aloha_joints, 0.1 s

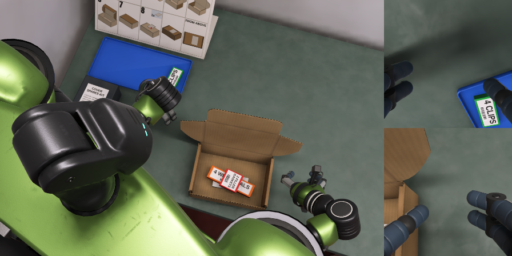R joints 28 -12 107 53 -105 33, 441 -242 1003, 56 26 -79, 41 -91 -1, 40, tips 0 -29 145, 12 28 147, -12 28 147. L joints -9 -16 112 -36 -89 -95, 386 231 967, 6 -7 -100, 23 97 -5, 74, tips 0 46 145, 12 -44 147, -12 -45 147. Torso joints 823. Base. Camera 6 -159 2218, 29 20 -94, 57 -82 0
[-0.151, -0.272, 1.952, -0.635, -1.551, -1.659, 0.58, 0.000, 0.046, 0.145, 0.012, -0.044, 0.147, -0.012, -0.045, 0.147, 0.495, -0.218, 1.862, 0.923, -1.841, 0.578, 0.31, 0.000, -0.029, 0.145, 0.012, 0.028, 0.147, -0.012, 0.028, 0.147, 0.823, 0.000, 0.000, 0.000]

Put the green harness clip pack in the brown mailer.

[-0.046, -0.014, 1.661, -0.673, -1.643, -1.524, 0.58, 0.000, 0.046, 0.146, 0.012, -0.045, 0.147, -0.012, -0.045, 0.147, 0.495, -0.217, 1.861, 0.923, -1.841, 0.578, 0.31, 0.000, -0.029, 0.145, 0.012, 0.028, 0.147, -0.012, 0.028, 0.147, 0.823, 0.000, 0.000, 0.000]
